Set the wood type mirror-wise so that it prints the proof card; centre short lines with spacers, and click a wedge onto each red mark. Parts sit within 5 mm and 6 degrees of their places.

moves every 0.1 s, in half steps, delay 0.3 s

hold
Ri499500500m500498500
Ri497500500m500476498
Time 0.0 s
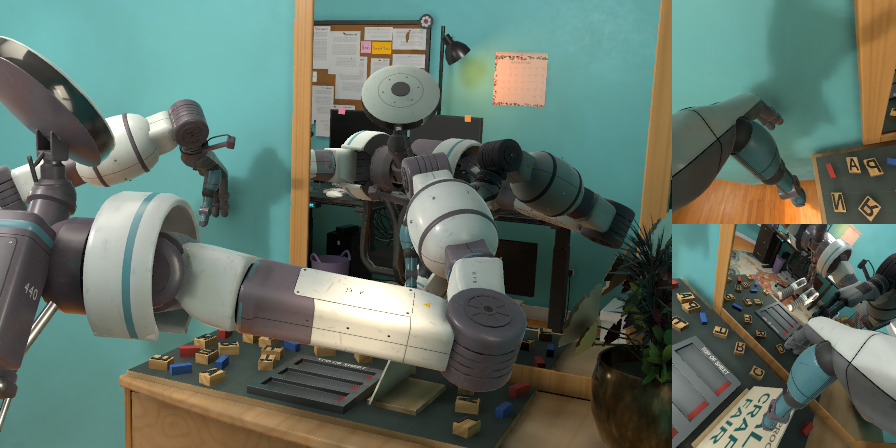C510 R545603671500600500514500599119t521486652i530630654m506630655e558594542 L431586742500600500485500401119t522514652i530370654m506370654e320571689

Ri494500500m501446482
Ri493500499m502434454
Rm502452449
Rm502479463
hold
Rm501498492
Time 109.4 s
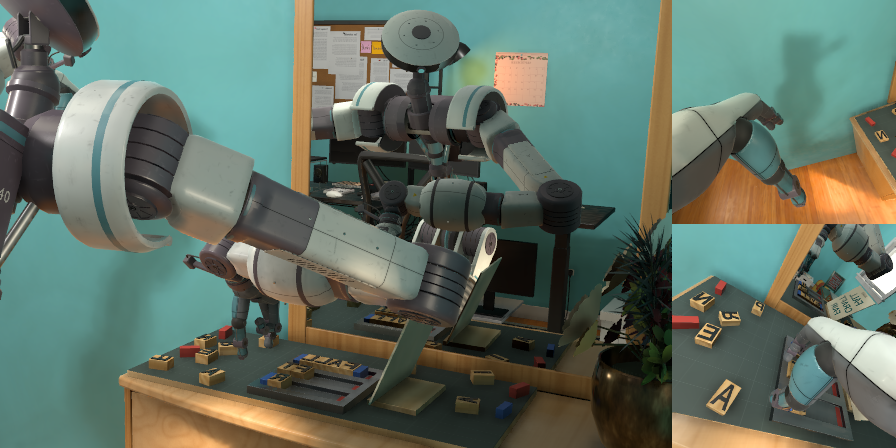C510 R464641667500600500555500583039t521517654i522599655m509554593e541585577 L353544722500600500475500403119t522514652i530370654m506370654e259551652

R470540496e473528514
R493526499
hold
hold
hold
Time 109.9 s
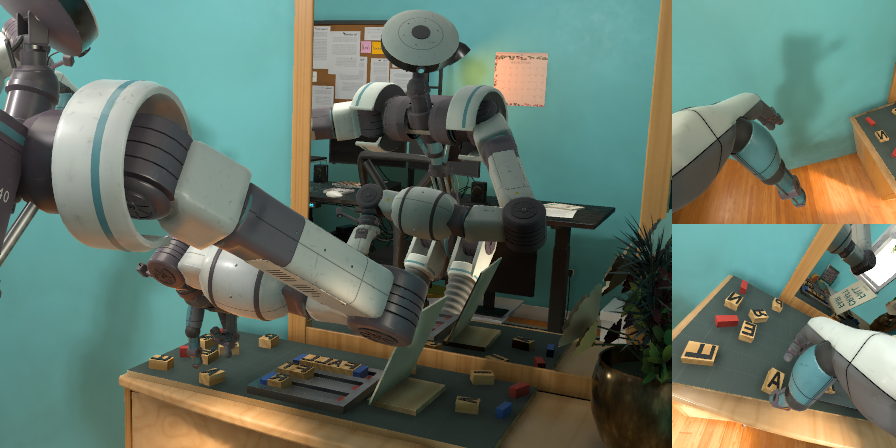C510 R441647665501600499562500578039t521517654i522599655m509554593e527597590 L352544722501600500475500403119t522514652i530370654m506370654e259551652

R500518500t500504500i500498500
R501534498501500498500t500507500i500495500
R501530498
R501516498t500505500i500495500
R500506500t500504500i500495500
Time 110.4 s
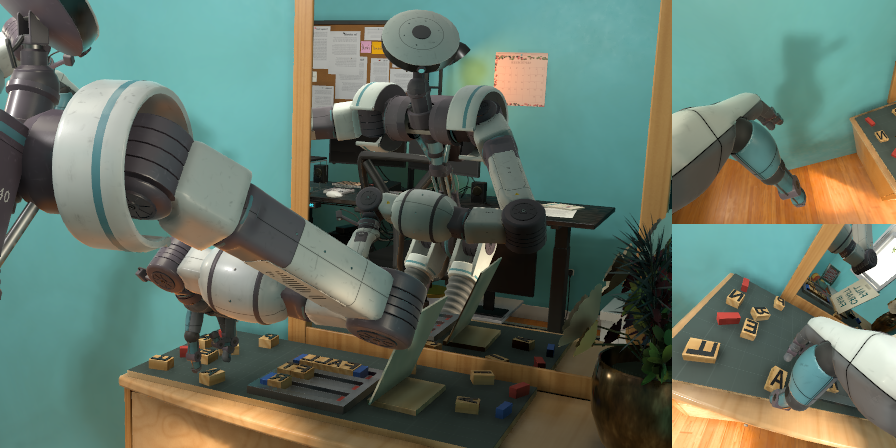C510 R441650665500600499562500579039t522518654i522599655m509554593e527598590 L353544721501600500475500403119t522514652i530370654m506370654e259551652

Rt500504500i500495500
R500502500t500504500i500494500
R500502500t500504500i501495500
Rt500503499i500497499
R500498500t501509498i501491498m500500497
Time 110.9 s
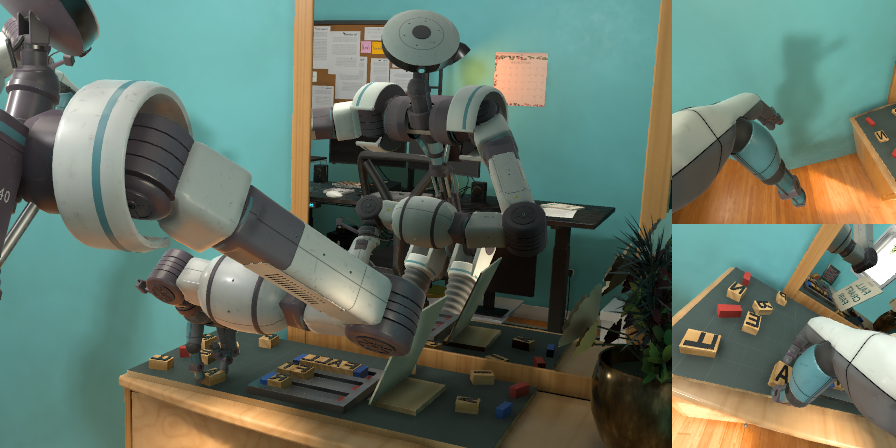C510 R442654665501600500562499579027t521526654i522592655m509554593e526600588 L353544721500600500475500403119t522514652i530370654m506370654e259551652

R500480500t501516496i502484496m500499496
R504456501500498500500t501518496i502483496e510478510
R528442500500496500500i502483496m500500496e529460495
R557442499498494499500m500500496e550448473
R584460500500490500500m500500496e562442445
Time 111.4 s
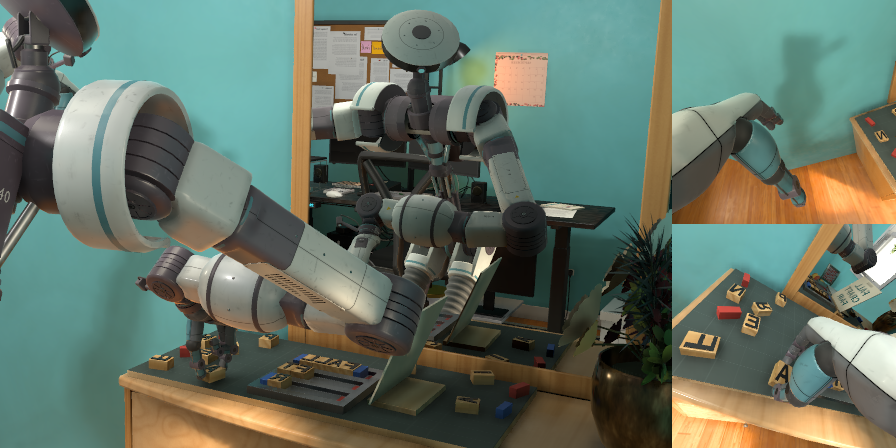C510 R442652665501600500562499579022t521529653i522588654m509554589e526600588 L353544721500600500475500403119t522514652i530370654m506370654e259551652

R600484500499488502500t502517496m500500496e568442424
R605496499499488502500e564440416
R604498501500488500500m500500496e557440415
R604498501502490501500e550438417
R604500498502490501500
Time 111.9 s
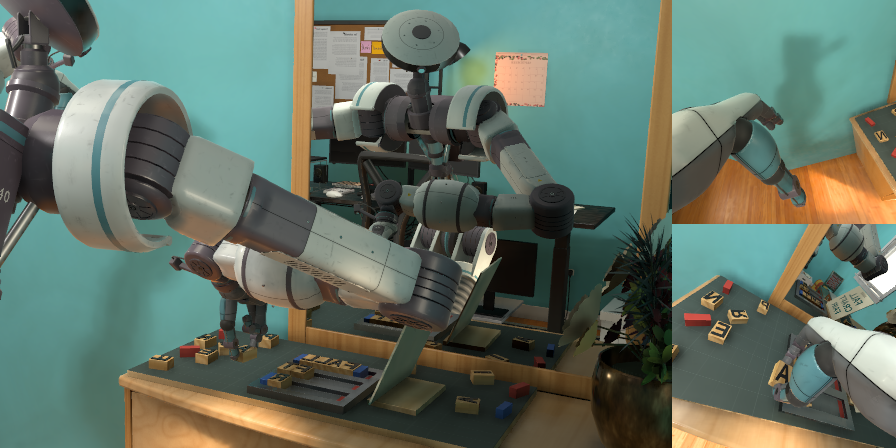C510 R458641665501600500556500583022t521529653i522588654m509554584e539586579 L353544721501600500475500403119t522514652i530370654m506370654e259551652

R605500499500488500500m500501498
R597504500500488500500
R568516501502492501500
R538526500
R516522500
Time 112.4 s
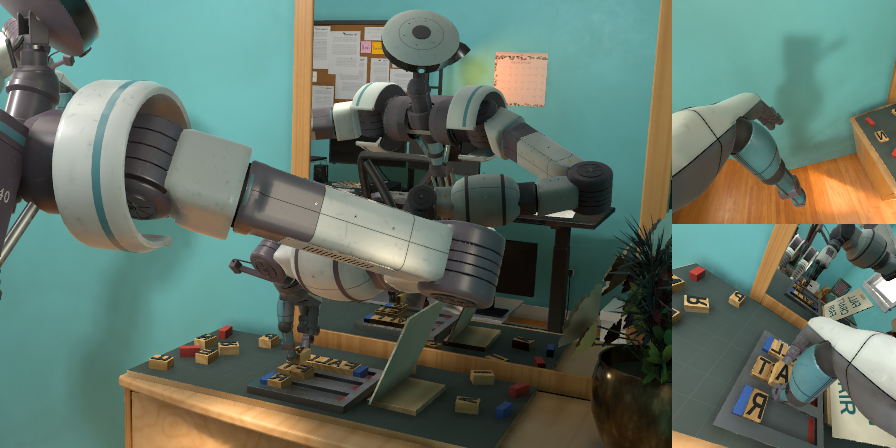C510 R487641665501600499547500588022t521529653i522588654m509554580e552571557 L353544721501600500475500403119t522514652i530370654m506370654e259551652

hold
hold
R500498500
hold
hold
R498512499
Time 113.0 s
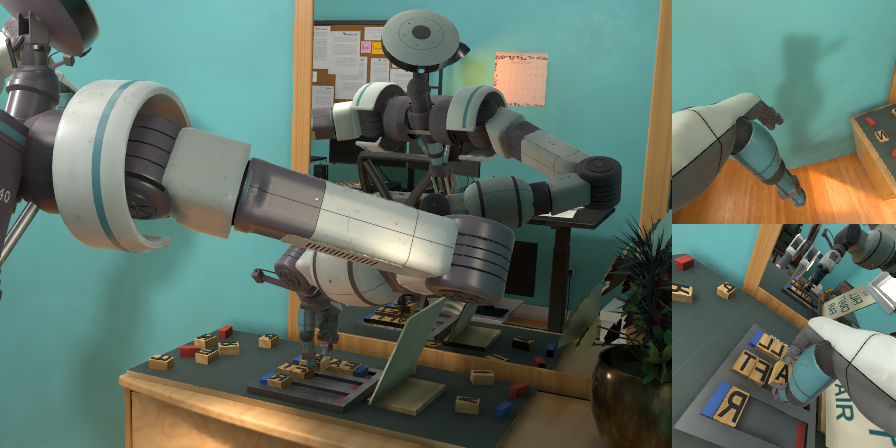C510 R497645665501600500543500590022t521529653i522588654m509555579e554567550 L353544721501600500475500403119t522514652i530370654m506370654e259551652

R498524499
R498526499
R499522502
R497516500500502500500e498502509
R497510500
R496504502
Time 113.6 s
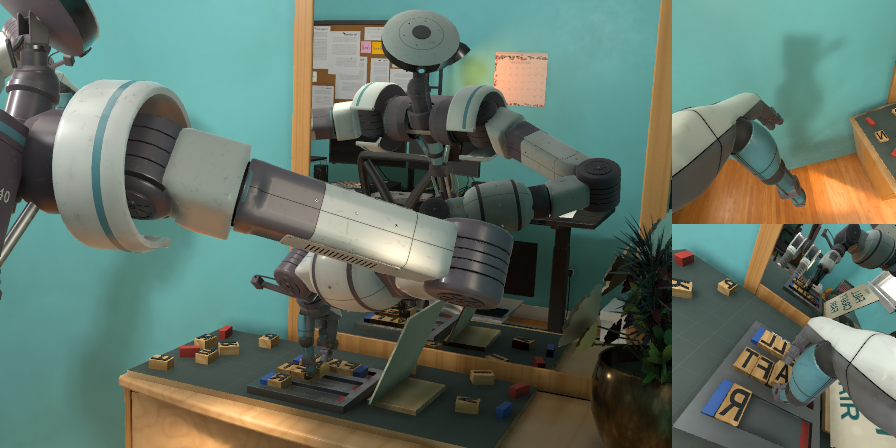C510 R497649665501600500543500590022t521529653i522588654m509555579e554569550 L353544721501600500475500403119t522514652i530370654m506370654e259551652

R495504503
hold
hold
hold
hold
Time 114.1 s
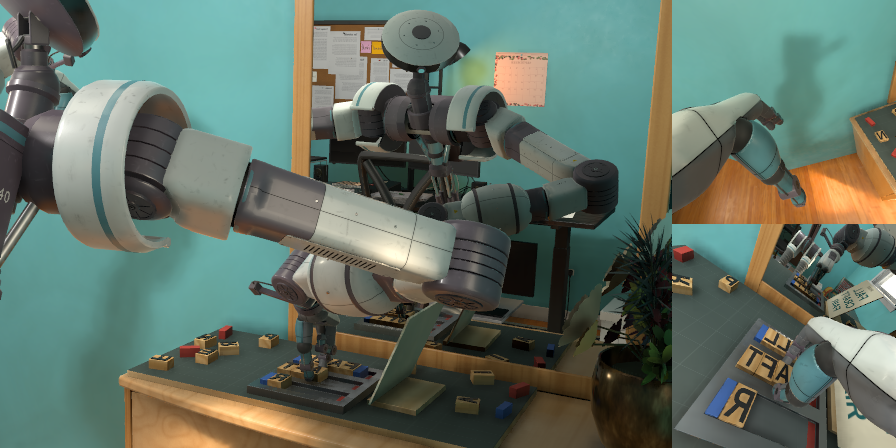C510 R496652665501600500544500590022t521529653i522588654m509555579e553570552 L353544721500600500475500403119t522514652i530370654m506370654e259551652

hold
R500498497
hold
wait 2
Rt501508499i501491499
R500502500t500499500i500499500
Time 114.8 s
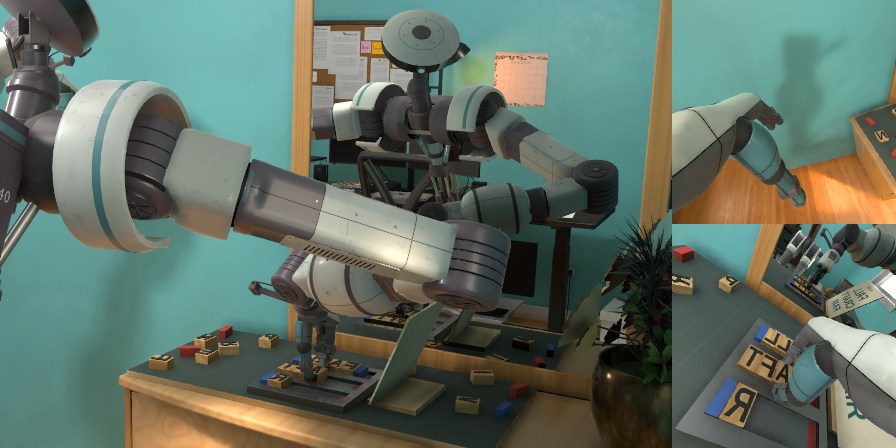C510 R496652665501600500544500590022t521529653i522588654m509555579e553570552 L353544721501600500475500403119t522514652i530370654m506370654e259551652

Ri500501500
hold
Rt500499500
Ri500501500
Rt500499500
hold
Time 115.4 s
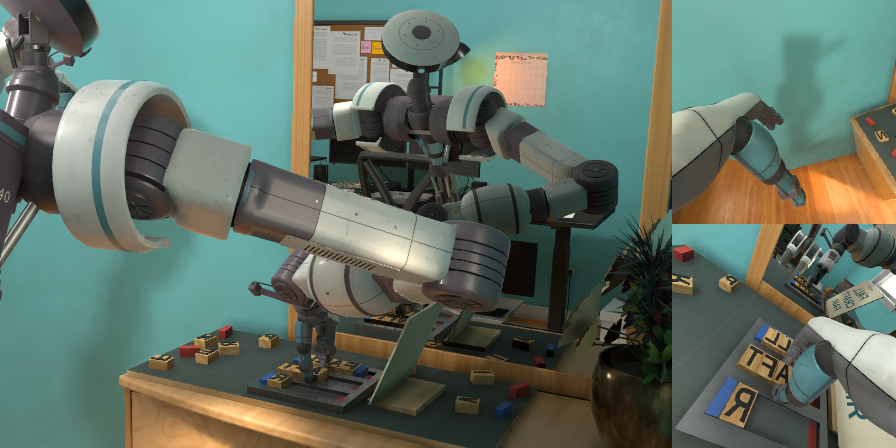C510 R496652665501600500544500590025t521527653i522591655m509555579e553570552 L353544721501600500475500403119t522514652i530370654m506370654e259551652

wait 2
R500498500t500498500m500499503
Rm500500507
Rm500499510
Rm500500508
R500490500m500500506
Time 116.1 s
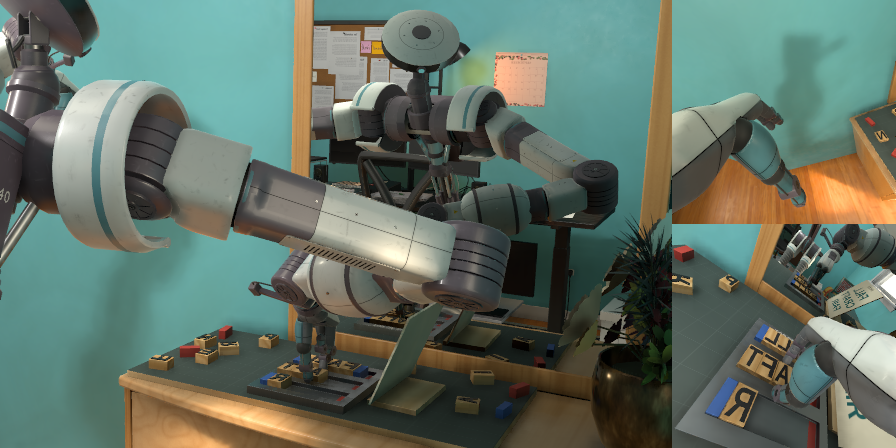C510 R496652665501600500544500590027t521526653i522591655m509555579e553570552 L353544721500600500475500403119t522514652i530370654m506370654e259551652

R500472500i500501500m500501504
R500470500t500499500
R500484500
hold
hold
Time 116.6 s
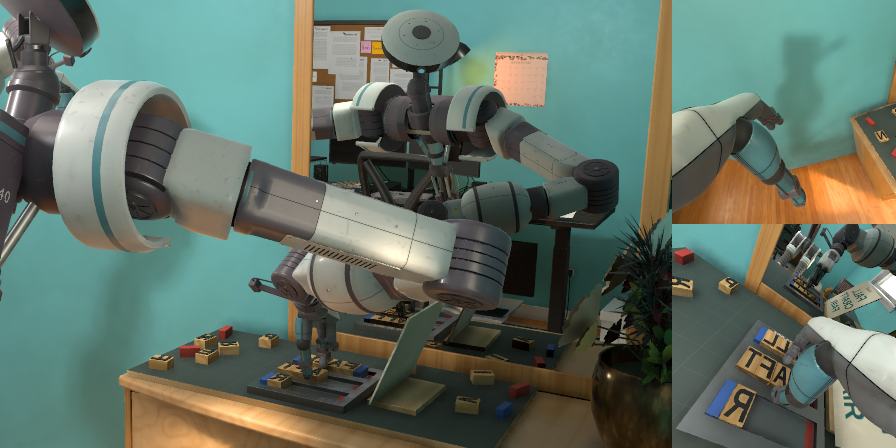C510 R496650665501600500544500590028t521524653i522592655m509554591e553569551 L353544721500600500475500403119t522514652i530370654m506370654e259551652

hold
R493482505500492500500t500496500i499504500
R483466515500480500500t500493500i499507500
R462470531500456500500
R444486548500432500500i500503500
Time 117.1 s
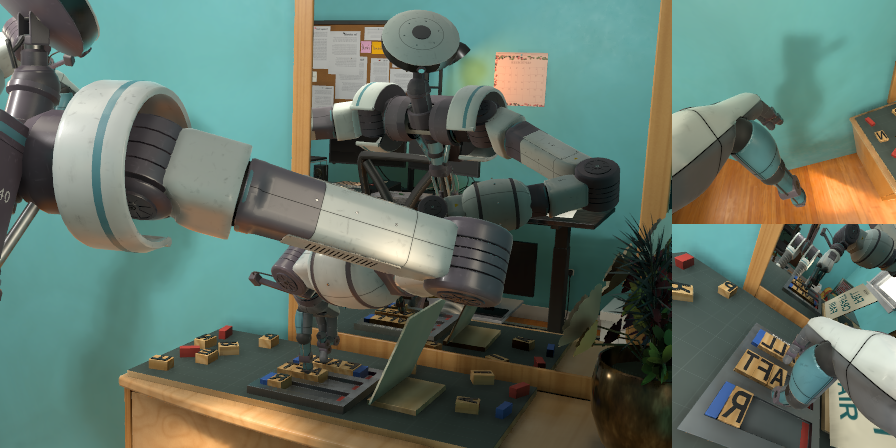C510 R496647665501600500544500590029t521524653i522592655m509555592e554568551 L353544721500600500475500403119t522514652i530370654m506370654e259551652

R437494557500420500500e494494543
R438498558500418500500e492490555
R441498555500422503500e489492563
R443500552500428503500e484496569
R445500550500430503500
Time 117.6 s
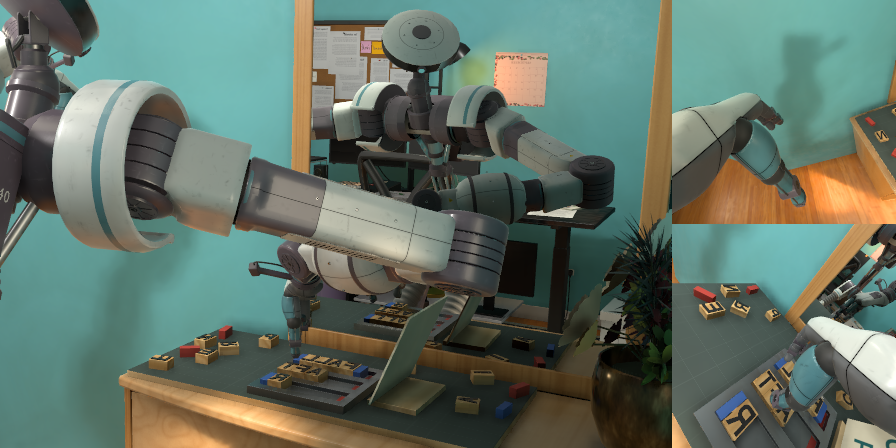C510 R483641676502600500491500600039t521517653i521599655m509555592e553566557 L353544721500600500475500403119t522514652i530370654m506370654e259551652

R446500549499432502500e474492584
R446500549499432502500e467498589
R445500550499430502500
R443502552500428500500
R441500555500426500500
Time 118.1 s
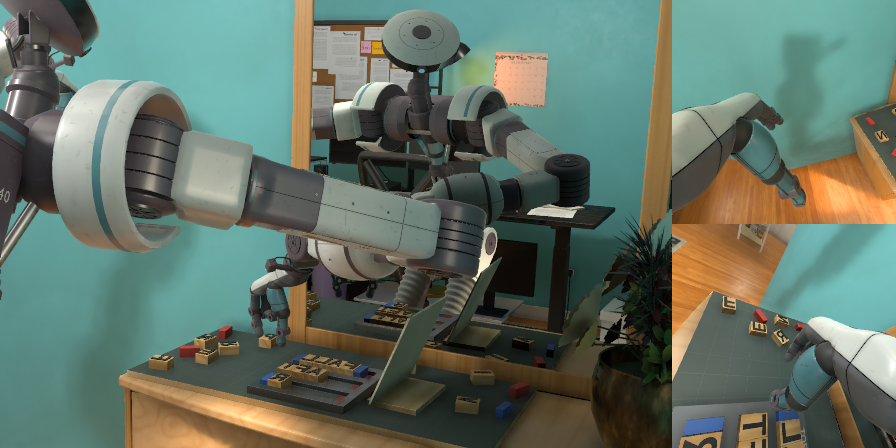C510 R468641690501600500431501572039t521517653i521599655m509555592e548565577 L353544721500600500475500403119t522514652i530370654m506370654e259551652

R438502555500422500500
R434508557500420500500e400516622
R438516555498424499500
R457528538500446497500
R479540517500472497500
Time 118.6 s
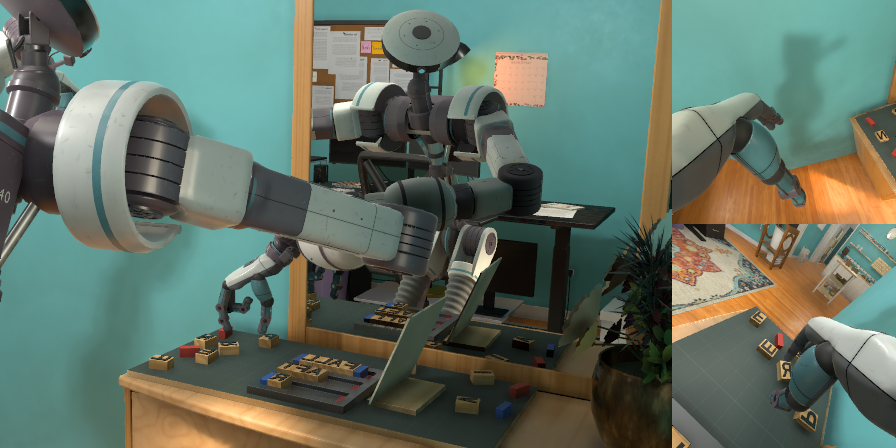C510 R451642705499600501400499510039t521517653i521599655m509555592e532571604 L353544721500600500475500403119t522514652i530370654m506370654e259551652

R496528505
R500510500501498498500
R503500500
hold
R500504500t500503500i500498500
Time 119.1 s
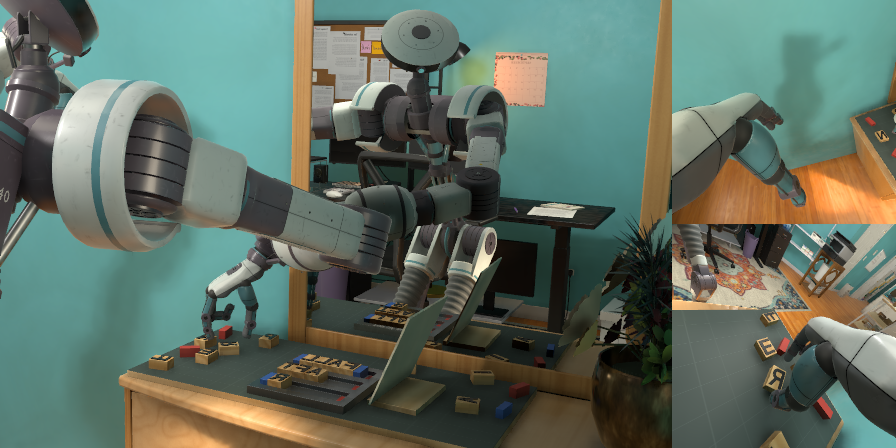C510 R443648712499600500403500476039t521517653i521599655m509555592e513575622 L353544722500600500475500403119t522514652i530370654m506370654e259551652

R500518500t500506500i500495500
R501530498
R501528498t500504500i500495500
R500516500t501503500i501495500
R499506502t501503500i501495500
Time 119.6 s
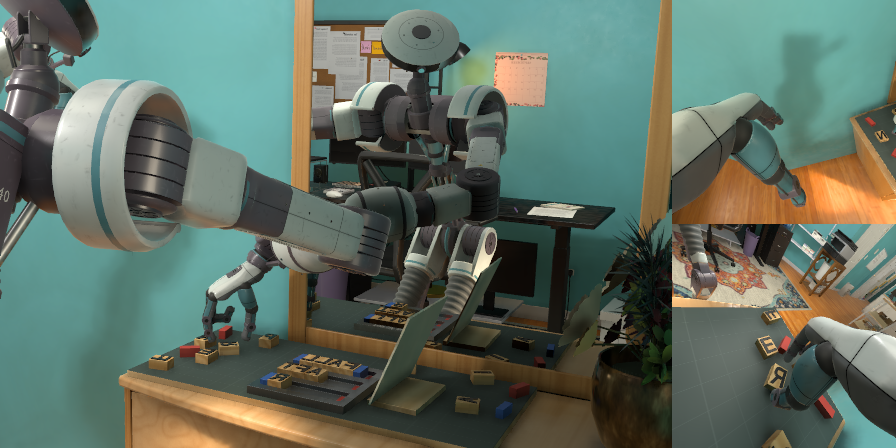C510 R443651712500600501403500476034t521521653i521596655m509555592e513575622 L353544721501600500475500403119t522514652i530370654m506370654e259551652

Rt500503500i500495500
R500502500t500503500i500495500
R500502500t500504500i501495500
R500502500t500503500i500497500
R500498500t500509498i501491498m500500497e502492504
R500478500t501515497i502484496m500499496e508482503
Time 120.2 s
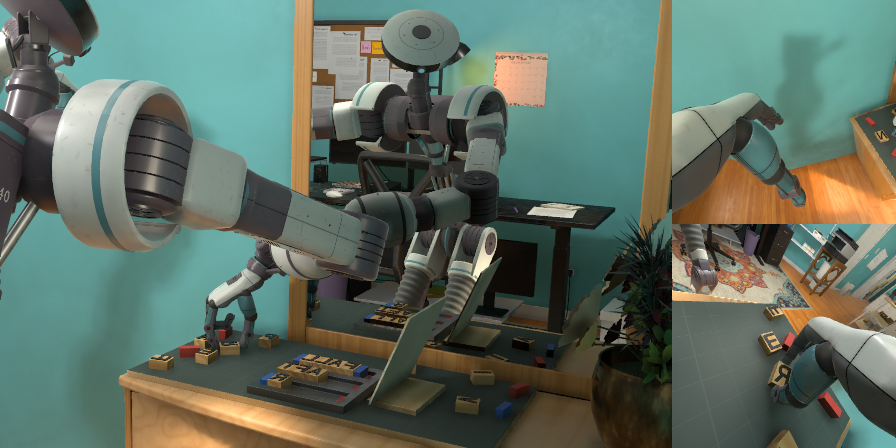C510 R443654711500600501403500476026t521525653i522588655m509555592e512578622 L353544721501600500475500403119t522514652i530370654m506370654e259551652

R505452497500506500500t501517497i502483496
R526440477499528502500t502518496i503483496m500500496
R552444457499554502500m500500496
R572464442502572501500m500500496e613472383
R578484434502582501500m500500496e610470368
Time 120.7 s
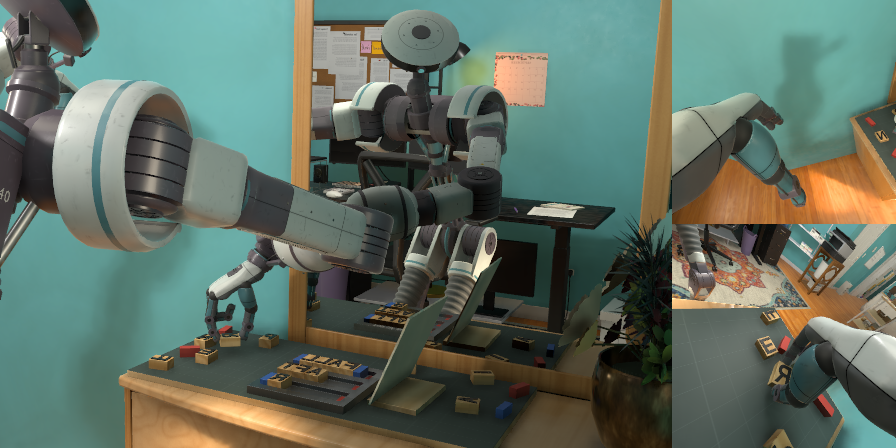C510 R444649711500600501403500478023t521527653i522587654m509554589e514575622 L353544722501600500475500403119t522514652i530370654m506370654e259551652

R576496433500582503500e593470370
R573500438500578503500t502517497m500500496e577470377
R569500442502576501500
R567502441500574503500e547496386
R568498444502572501500i502483496m500501498e531520387
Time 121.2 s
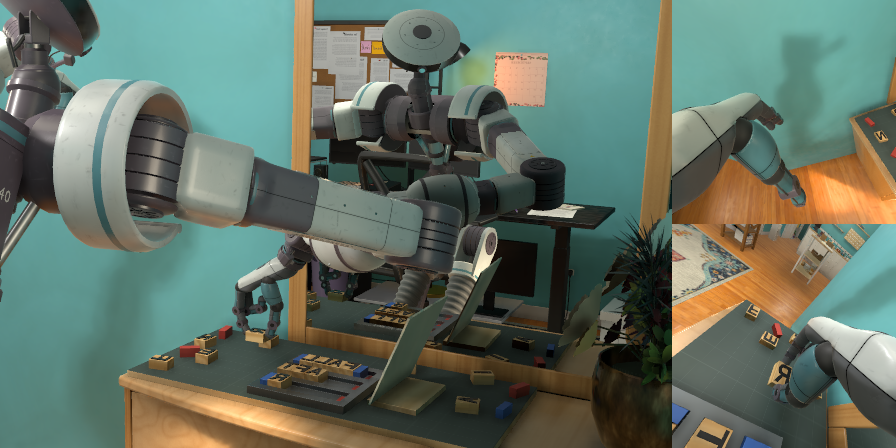C510 R463641695501600500412501548023t522527653i523587655m509554583e541567593 L353544721501600500475500403119t522514652i530370654m506370654e259551652

R568500444500572500500e524516399
R566500445500572500500
R566502445500574500500
R570500444501576498500
R574502439501580498500
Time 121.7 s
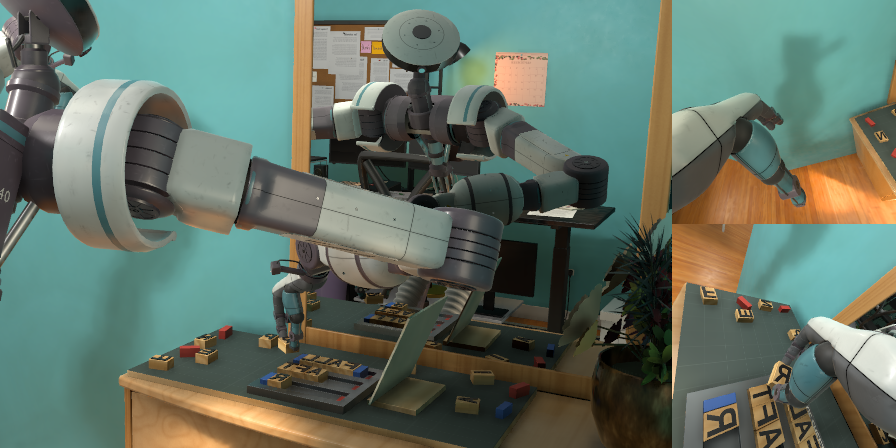C510 R482641680500600500463500593023t522527653i523587655m509555579e552566563 L353544721501600500475500403119t522514652i530370654m506370654e258551652

R574506439498580499500
R556518455498560499500
R534528473498538499500e501500493
R517524488497518498500e499504502
Re499504504
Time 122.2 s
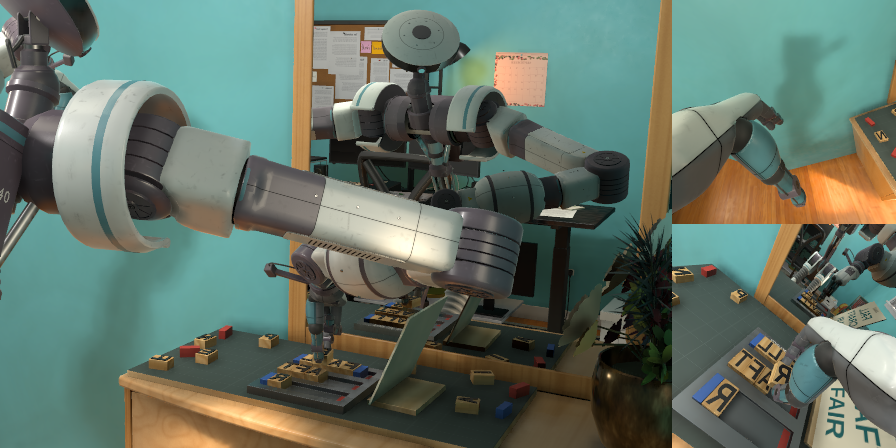C510 R501641664500600501532500595023t522527653i523587655m509555579e556563544 L353544721501600500475500403119t522514652i530370654m506370654e259551652

hold
hold
R497514500500502500500
R499526502501504498500
R499528502
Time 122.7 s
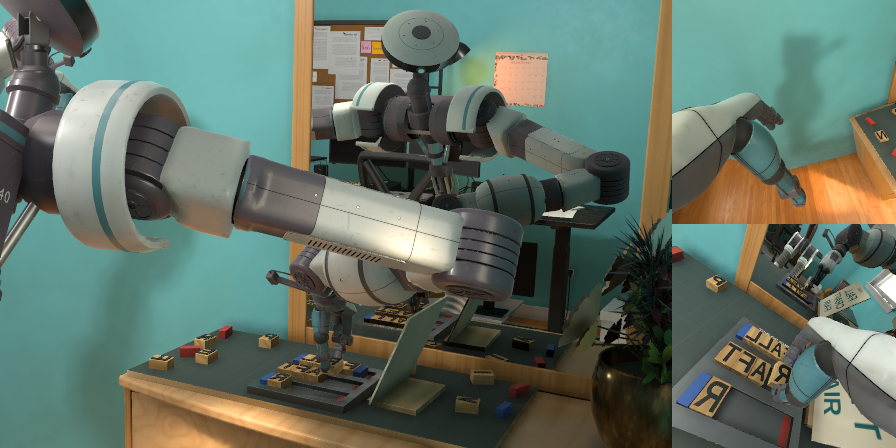C510 R504645662501600500543500590023t522527653i523587655m509555579e556564543 L353544721500600500475500403119t522514652i530370654m506370654e259551652

R499522502
R497516500
R497510500
R496506502
R495504503
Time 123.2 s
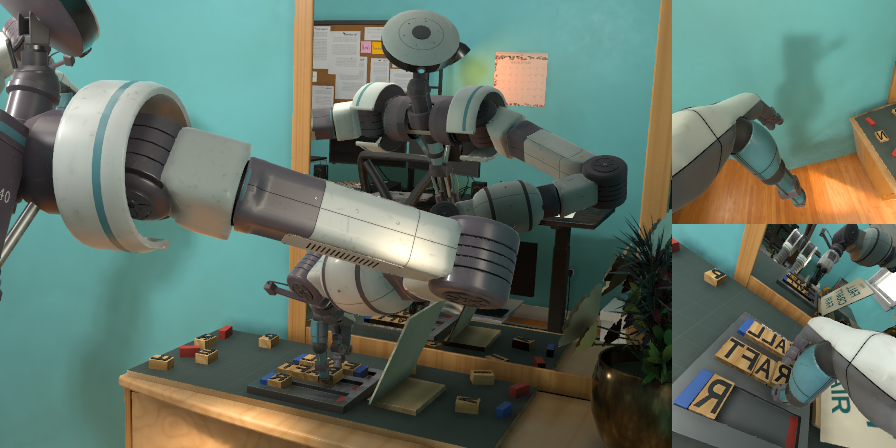C510 R504651662502600500545499590023t522527653i523587655m509555579e555567544 L353544722500600500475500403119t522514652i530370654m506370654e259551652

hold
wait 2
Rt502509499i501491499
R500502500t499500500i500499500
Rt500499500i500501500
hold
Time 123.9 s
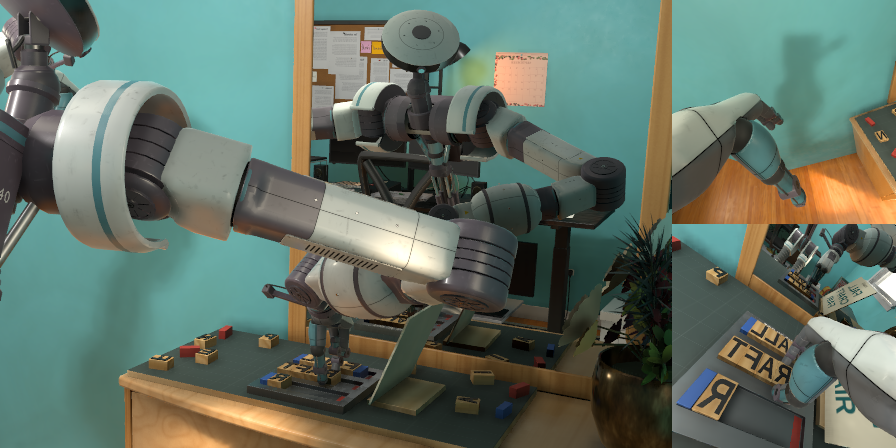C510 R503652662502600500544499590024t522527653i523587655m509555579e554568545 L353544721500600500475500403119t522514652i530370654m506370654e259551652

R500500500t500499500
Rt500499500i500501500
R500498500t501497500i500502500
R500496500
R500482500t500498500i500502500m500500501
R500468500t499500500i499501500m500499507
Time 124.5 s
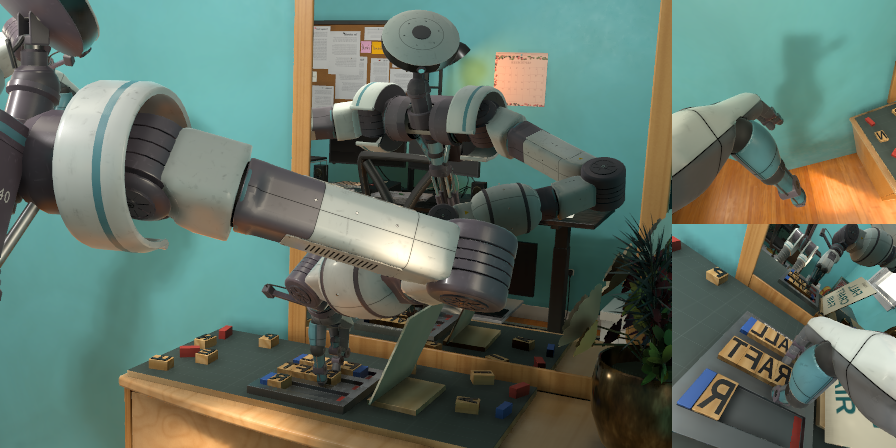C510 R503652662502600500544499590027t521525653i523589655m509555579e554568545 L353544721500600500475500403119t522514652i530370654m506370654e259551652

R500476500m500498509
R500492500m500499509
Ri500501500m500500507
hold
R502496501t500499500i500502500m499501503
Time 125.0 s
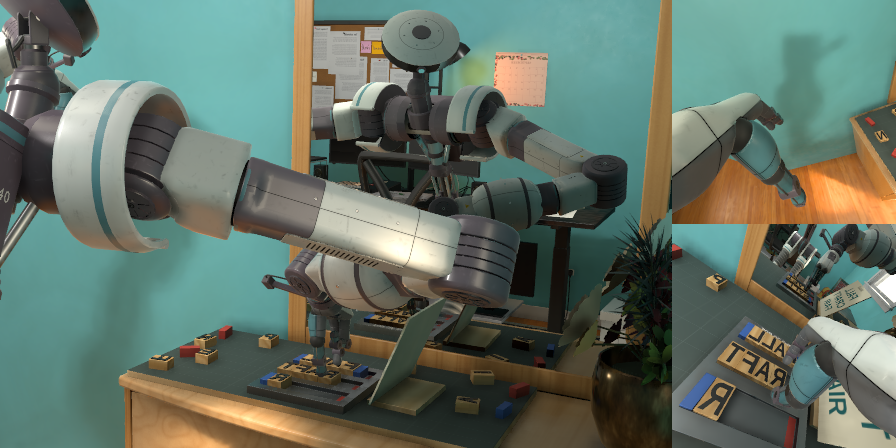C510 R503647662502600500544499590029t521523653i522592655m509553586e555567545 L353544721501600500475500403119t522514652i530370654m506370654e259551652

R508480503500506500500t500496500i499505500
R517466511500516500500t500494500i499506500
R543470529502540501500i500505500m500500501e496504527
R571484549501562498500e489522553
R585494560502574497500e480536571
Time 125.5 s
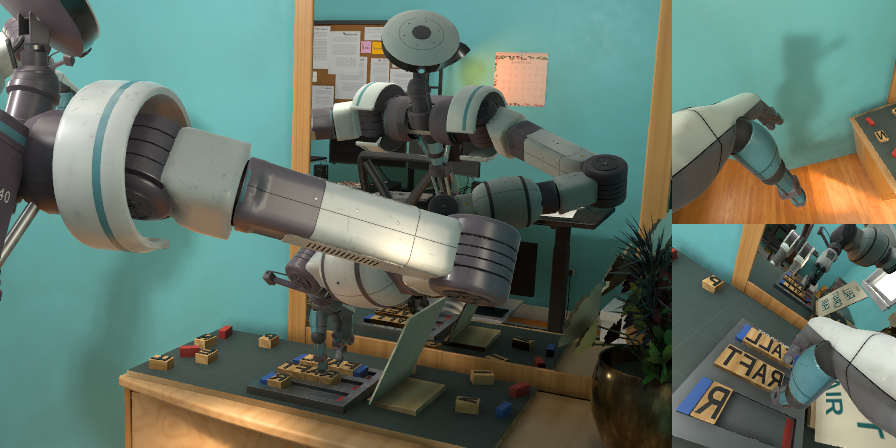C510 R504644663502600500547499588033t521521653i521595655m508554592e555566545 L353544721500600500475500403119t522514652i530370654m506370654e259551652

R587500561502578497500e473542578
R587502561501578496500e467542586
R585502560499578494500e461542594
R584508559499576494500e456540598
R579516555499572494500e454536594
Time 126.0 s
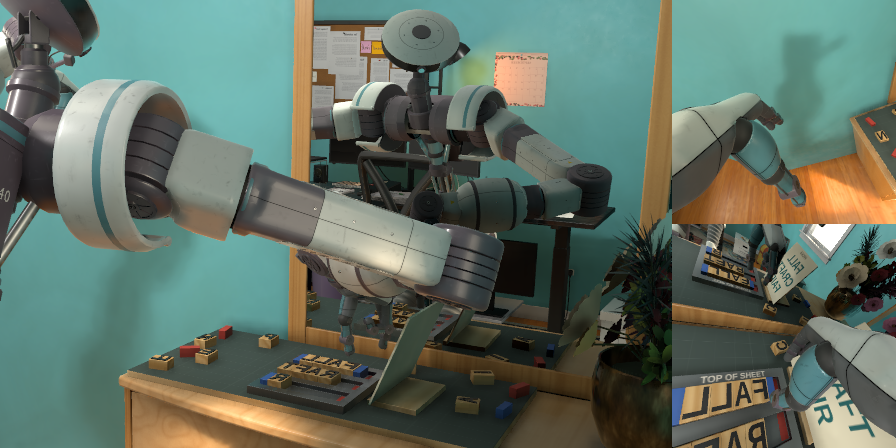C510 R524641677502600501589498545039t521517653i522599655m508554593e551572558 L353544722500600500475500403119t522514652i530370654m506370654e259551652

R554532538499550494500e462528567
R525540520499524494500
R508528506501508496500
hold
hold
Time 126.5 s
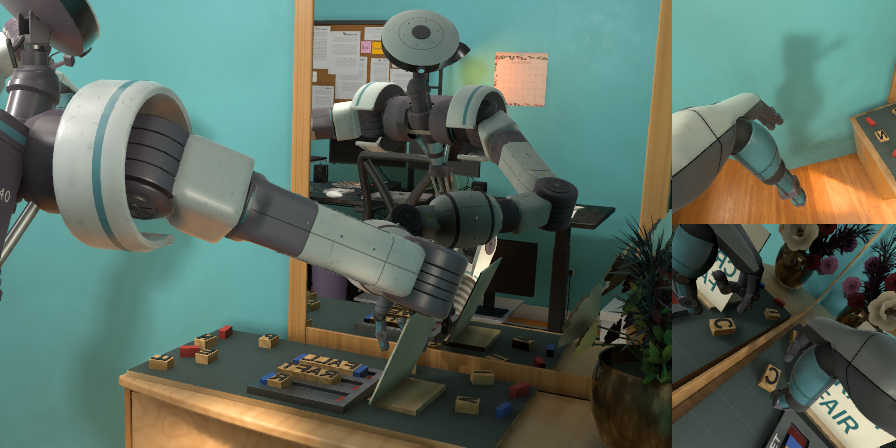C510 R543646689504600498599496488039t521517653i522599655m508554593e541581581 L353544722500600500475500403119t522514652i530370654m506370654e259551652

hold
R500502500
hold
R502510501t500505500i500497500
R505524507499498502500t500507500i500495500
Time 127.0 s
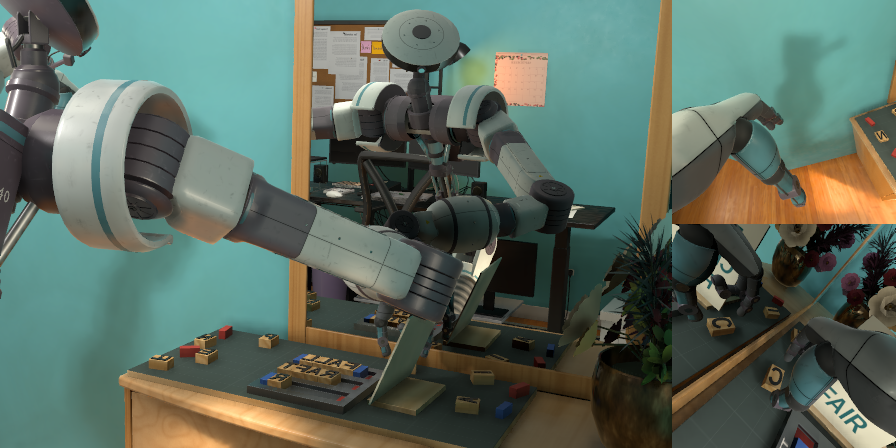C510 R543648690505600499599495486039t521517653i522599655m508554593e539583582 L353544721501600500475500403119t522514652i530370654m506370654e259551652

R504532508i500495500
R502524504t500504500i500495500
R500512500t500503500i500494500
R500504500t500503500i500494500
Rt500503500i500494500
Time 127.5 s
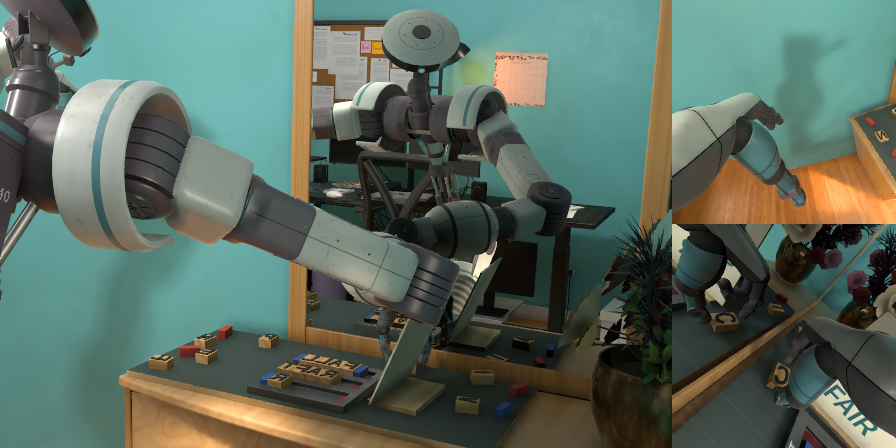C510 R544653691504600498599495487030t521524653i522595655m508554593e538585583 L353544721500600500475500403119t522514652i530370654m506370654e259551652

R500502500t501504500i501494500
Rt501503499i501495499
R500502500t501509498i501490497m500500497
R500490500t501516497i502484496m500499496
R500464500t501517496i502483496
R487444487500486500500t501518497m500500496
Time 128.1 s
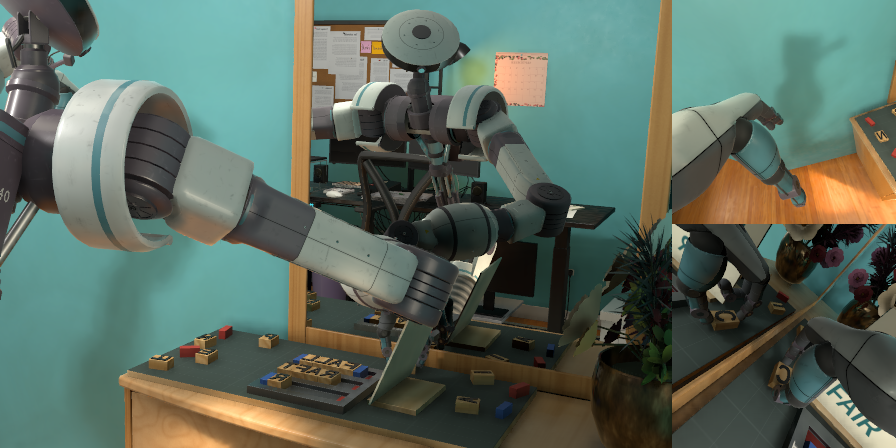C510 R544654691505600498599495487025t521526653i522588655m508554593e538585583 L353544721501600500475500403119t522514652i530370654m506370654e259551652

R465438464500462500500m500500496e544458441
R446452442500440500500m500500496e555452411
R432474428500426500500m500500496e553452391
R424494422499418502500e546450384
R424500422500416503500t502517496m500500496e541442384
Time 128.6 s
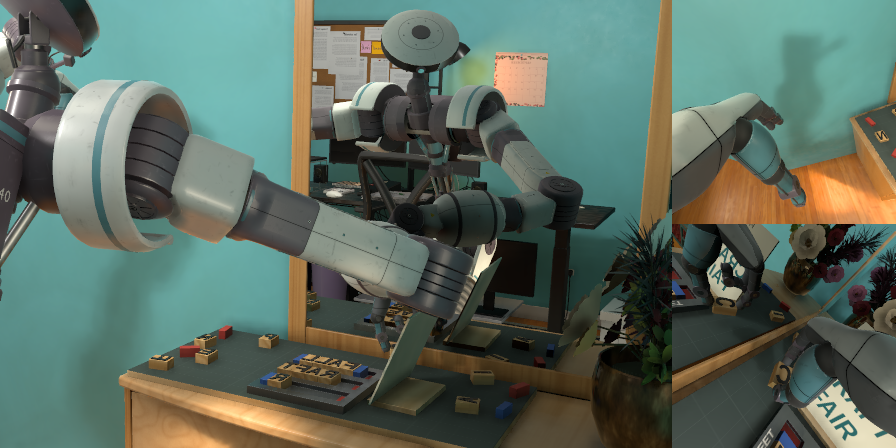C510 R539643686506600499600494506023t521527653i522587654m508554586e543580577 L353544722501600500475500403119t522514652i530370654m506370654e259551652

R424502422499416504500
R423502423499416504500m500501497
R436510436500430503500
R458524456500454503500
R479526478499476504500m500501499
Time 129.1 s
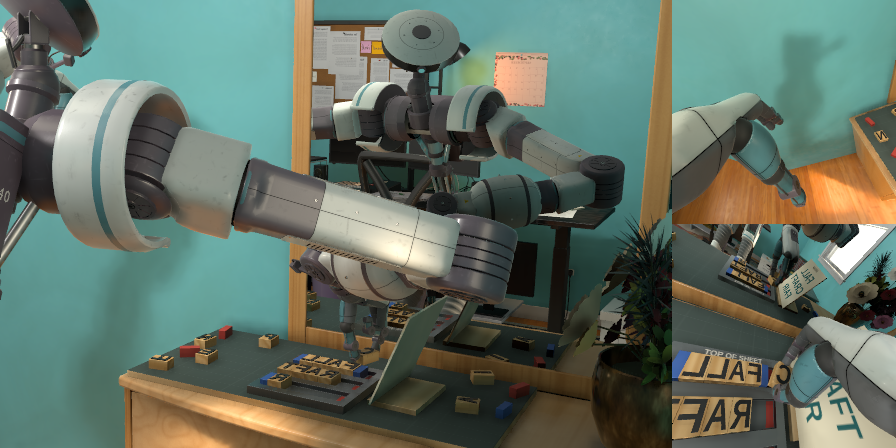C510 R521641668506600503573494568023t521527653i522587654m508554581e554566548 L353544721501600500475500403119t522514652i530370654m506370654e259551652

R492516494
R500504500
hold
hold
R500512500
